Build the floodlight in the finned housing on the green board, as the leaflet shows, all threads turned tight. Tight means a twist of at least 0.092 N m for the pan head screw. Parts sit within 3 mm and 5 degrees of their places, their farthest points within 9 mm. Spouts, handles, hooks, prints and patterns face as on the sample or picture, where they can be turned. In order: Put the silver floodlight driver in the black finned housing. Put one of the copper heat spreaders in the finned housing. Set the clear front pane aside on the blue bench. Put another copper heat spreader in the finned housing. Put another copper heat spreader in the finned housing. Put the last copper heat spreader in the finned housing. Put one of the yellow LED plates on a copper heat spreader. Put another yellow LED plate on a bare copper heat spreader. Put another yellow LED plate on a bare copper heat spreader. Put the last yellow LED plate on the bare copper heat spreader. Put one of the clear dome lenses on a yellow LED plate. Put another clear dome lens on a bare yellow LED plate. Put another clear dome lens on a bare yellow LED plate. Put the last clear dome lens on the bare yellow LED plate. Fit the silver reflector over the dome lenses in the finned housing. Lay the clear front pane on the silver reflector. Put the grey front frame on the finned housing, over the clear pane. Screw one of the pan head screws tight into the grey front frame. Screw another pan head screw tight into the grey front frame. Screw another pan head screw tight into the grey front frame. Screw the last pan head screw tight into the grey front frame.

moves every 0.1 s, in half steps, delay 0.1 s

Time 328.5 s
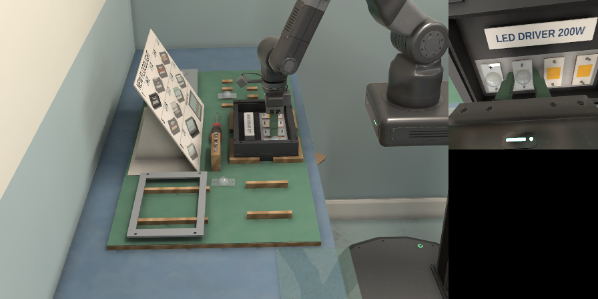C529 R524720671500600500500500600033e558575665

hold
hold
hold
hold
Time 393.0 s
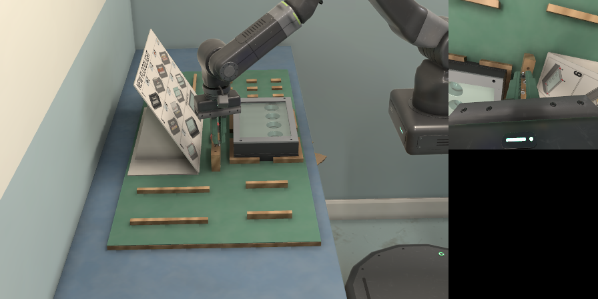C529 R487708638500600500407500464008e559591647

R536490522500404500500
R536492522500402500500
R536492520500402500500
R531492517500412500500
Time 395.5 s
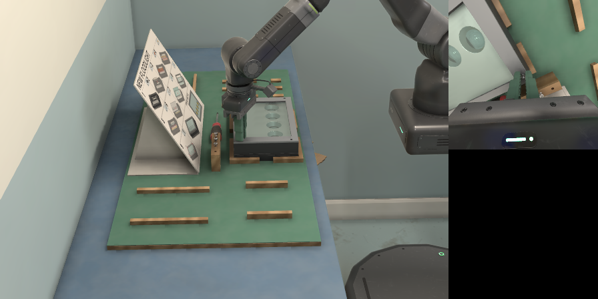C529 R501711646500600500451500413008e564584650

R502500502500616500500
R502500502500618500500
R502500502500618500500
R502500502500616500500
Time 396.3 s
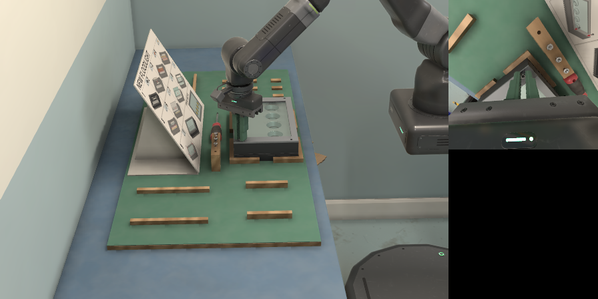C529 R501711646500600500425500567008e564584650

R502500502500618498500
R502500502500618498500
R502500502500616500500
R502500502500616500500
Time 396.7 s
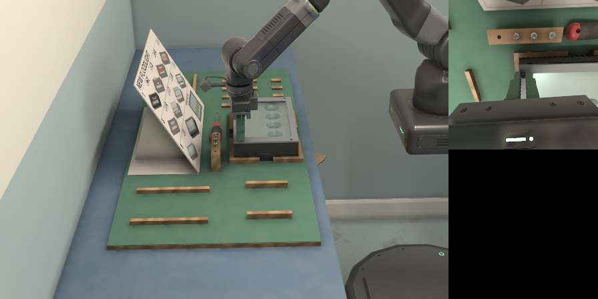C529 R501711646500600500505500600008e564584650

R502500502498616500500
R502500502498616500500
R502500502500618500500
R502500502500618500500
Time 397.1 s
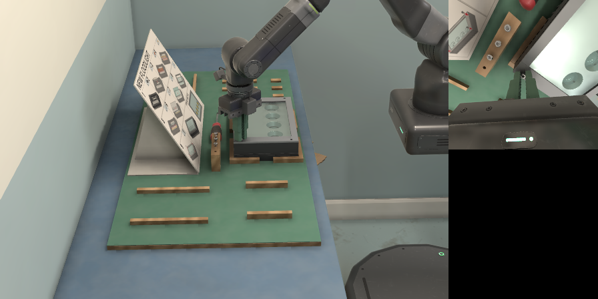C529 R501711646500600500581500559008e564584650

R502500500500616500500
R502500500500616500500
R502500500498616500500
R502500502498614500500
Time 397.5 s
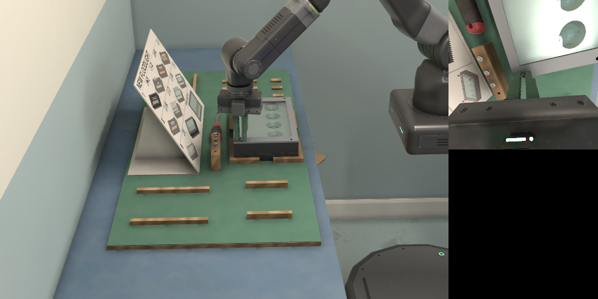C529 R501711646500600500597500474008e564584650

R502500502500598500500
R502500502500574500510
R502500500500542500506
hold
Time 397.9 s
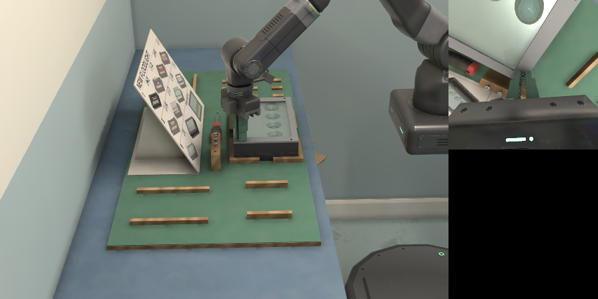C529 R501711646500600500554500416008e564584650

hold
R500500502500494500500
R500498502500470500500
R500498502500440500500
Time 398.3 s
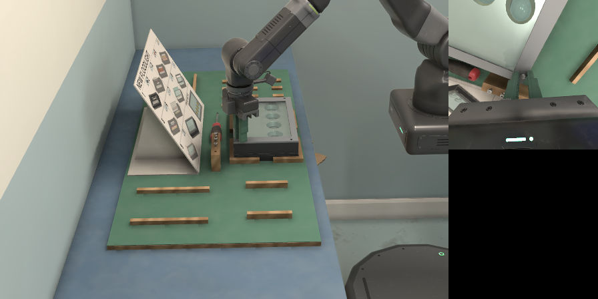C529 R501711646500600500550500414014e564584650

R502498500500412500500
R502498500500392500500
R502498502498384500500
R500498502498384500500
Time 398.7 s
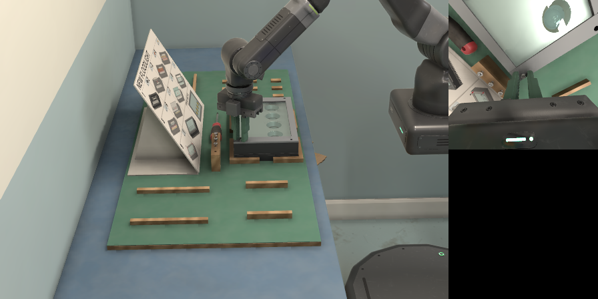C529 R501711645500600500591500460014e564584650

R500498502500384500500
R502498502500382502500
R502498502500382500500
R502498502500384500500
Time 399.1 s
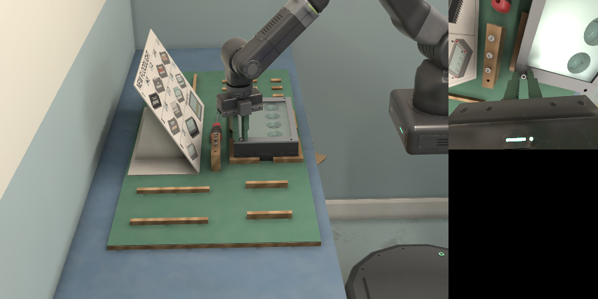C529 R501711646500600500589500546014e564584650

R502500500500384500500
R502498500500384500500
R502498502500384500500
R502498502500382502500
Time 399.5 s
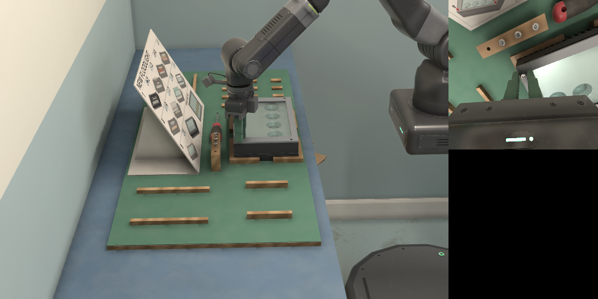C529 R501711645500600500520500598014e564584650

R502498502500382502500
R502498500500384500500
R500500502500384500500
R500500502500382500500
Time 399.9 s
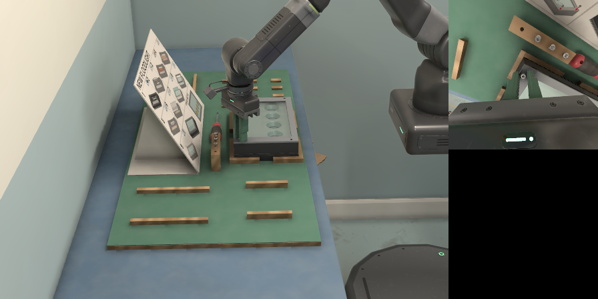C529 R501711645500600500436500577014e564584650

R502498502500382500500
R502498500500384500500
R502498502500384500500
R502498502500384502500
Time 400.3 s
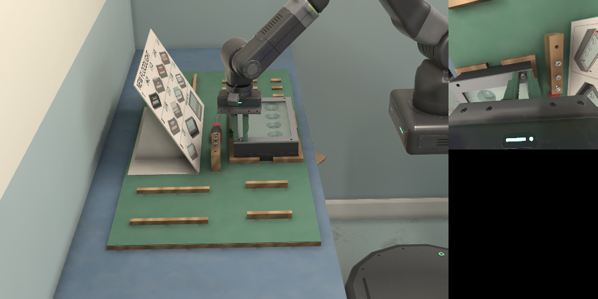C529 R501711646500600500400500498014e564584650

R502498502500384502500
R502498500500382500500
R502498500500382500500
R502498502500386500500
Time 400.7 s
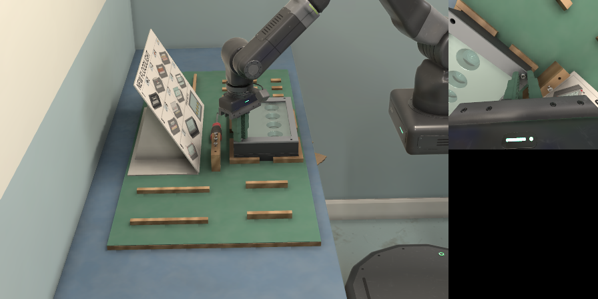C529 R501711646500600500439500421014e564584650

R502498502500404500500
R500500502498426500486
R500500502498458500500
R502498502
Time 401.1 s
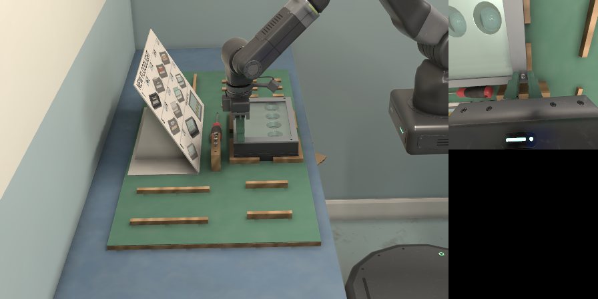C529 R501711646500600500507500400014e564584650

hold
hold
hold
hold
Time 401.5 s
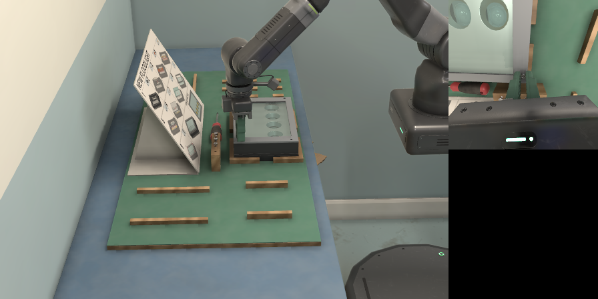C529 R501711646500600499513499401009e564584651

hold
R502498502500530500500
R502498502500562500500
R502498502500588500500
R502498502500606500500
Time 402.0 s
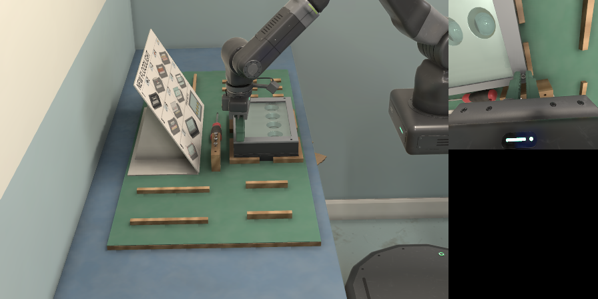C529 R501711646500600499481499402009e564584651

R502498502500616500500
R502498500500618500500
R502498500500616498500
R502498500500616498500
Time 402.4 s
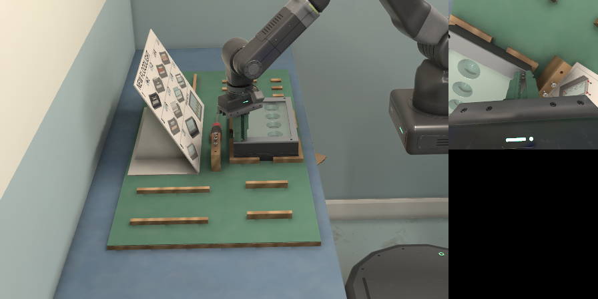C529 R501711646500600500412499452009e564584650

R500498500500616500500
R500498500500616500500
R500500500500618500500
R500500500498618500500
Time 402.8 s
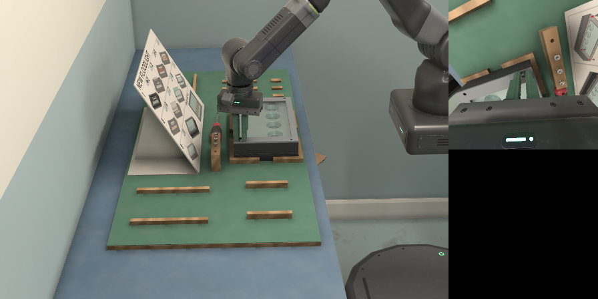C529 R501711646500600500407500537009e564584650

R500500500498616500500
R500500500500616500500
R500500500500618500500
R500500500498618500500
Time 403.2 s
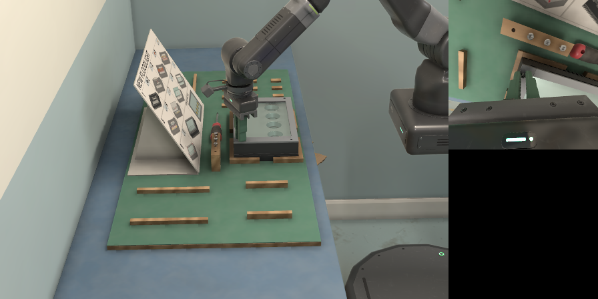C529 R501711646500600500471500596009e564584650

R500500500498616500500
R500500500500616500500
R500500502500616500500
R500500502500616500500
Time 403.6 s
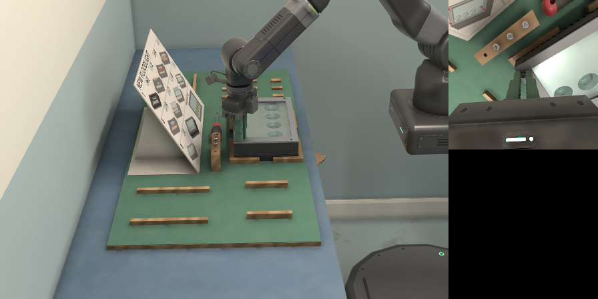C529 R501711646501600500556500583008e564584650

R500500502500618502500
R500500502500618502500
R500500502500616500500
R500500502500616500500
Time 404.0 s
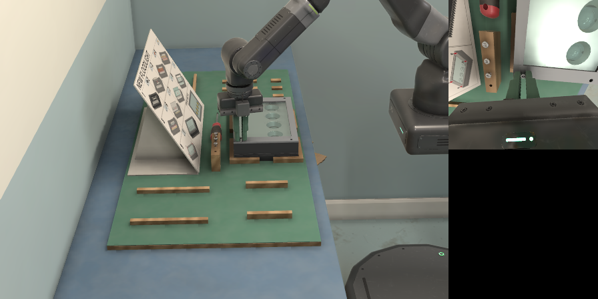C529 R501711646500600500600500508008e564584650

R500500502500618500500
R500500502500614500500
R500500502500596500500
R500500502500574500510
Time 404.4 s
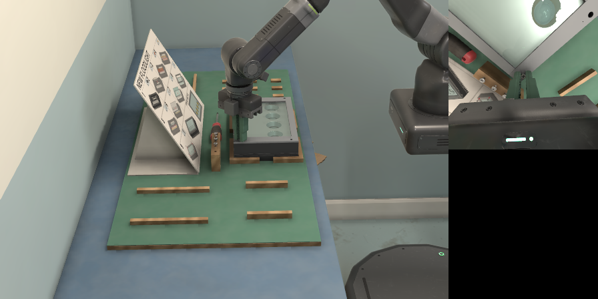C529 R501711646500600499571499429008e564584650

R500500502500542500505
hold
R502500502500502500500
hold
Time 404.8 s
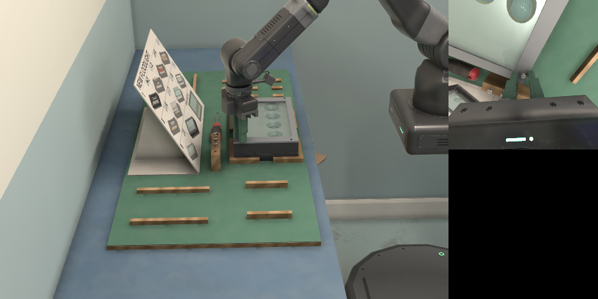C529 R500711646500600499550499413018e564585650

hold
R502498502500494500500
R502498502500470500500
R502498500500440502500
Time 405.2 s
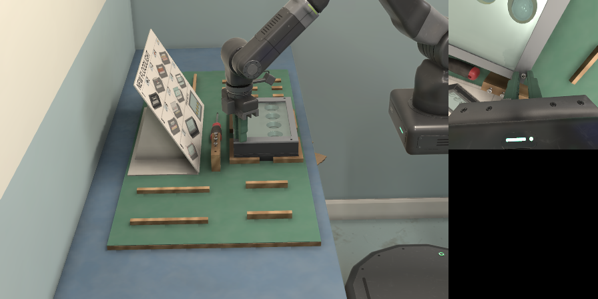C529 R501711646500600499554499416013e564584651

R502500500500412502500
R502500502500394500500
R500498502500386500500
R500498502500382500500
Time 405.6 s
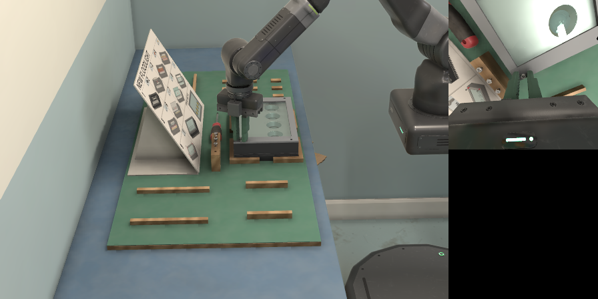C529 R501711646500600500595500470013e564584650

R502498502500382500500
R502498500500384500500
R502498500500384500500
R502498502500384500500
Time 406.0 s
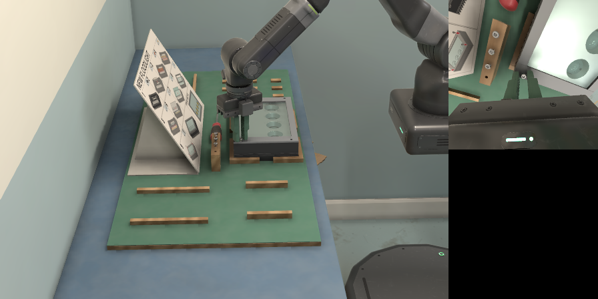C529 R501711646500600500583500556013e564584650

R502500502500382500500
R502500502500382500500
R502498502500384500500
R502498502498384500500
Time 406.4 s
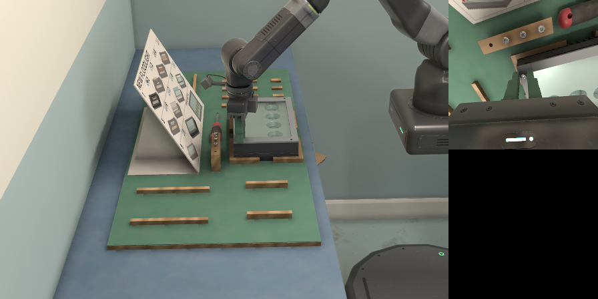C529 R501711646500600500508500600013e564585650

R502498500498384500500
R500498500500384502500
R502498502500382502500
R502498502500382500500
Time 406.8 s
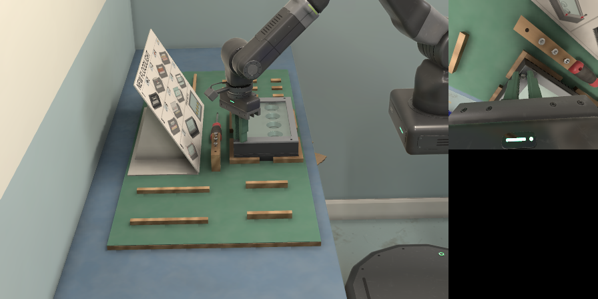C529 R501711645500600500428500569013e564584650

R502498502500384500500
R502500502500384502500
R502498502500382502500
R500498500500382500500
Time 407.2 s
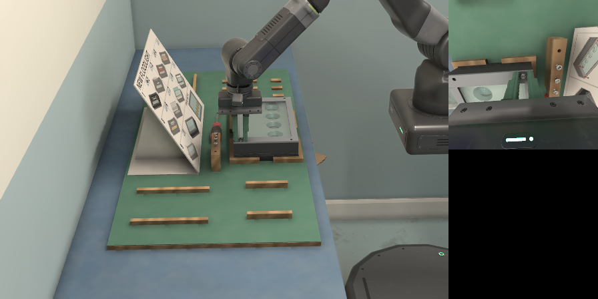C529 R501711646500600500401500487013e564584650

R500498500500384500500
R502500502500384500500
R502498502500384502500
R502498502500386502500
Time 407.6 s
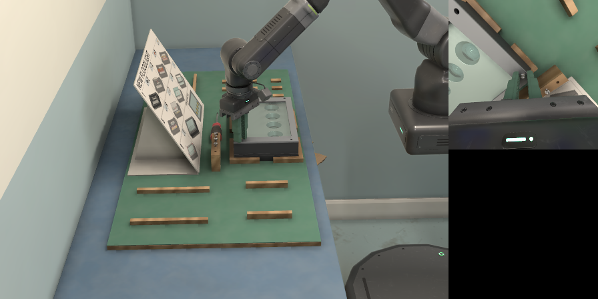C529 R501711646500600500448500415013e564585650

R502498502500402500500
R502498500500426500486
R502498500500458500500
R502498502
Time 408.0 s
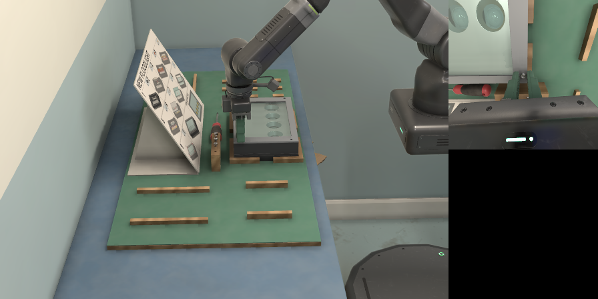C529 R501711645500600500511500401013e564584650

hold
hold
hold
hold
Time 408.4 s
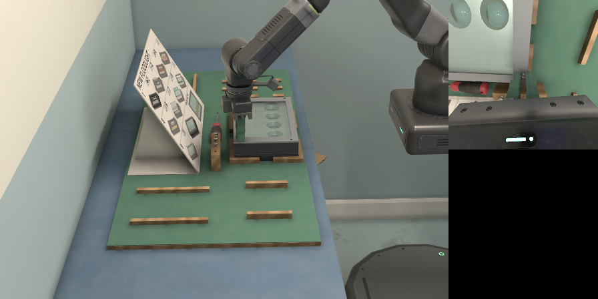C529 R501711646500600500514500401008e564584650

hold
R502500502498530500500
R502500502498562500500
R502500502500588500500
